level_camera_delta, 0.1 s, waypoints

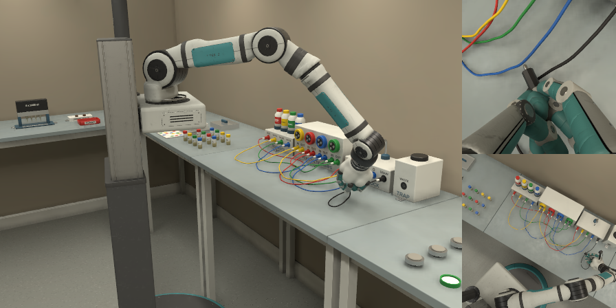R 381 533 1435, -4 76 65, 14 65 -75, 17, tips 0 29 94, 10 -3 148, -1 -7 133, 7 -11 113, -10 -3 148. Base. Camera 578, -1 27 96, 100 3 0

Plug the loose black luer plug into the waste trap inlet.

R506498493500507502501t500499504i497501498m498499500r503497493l504500498 B500500500
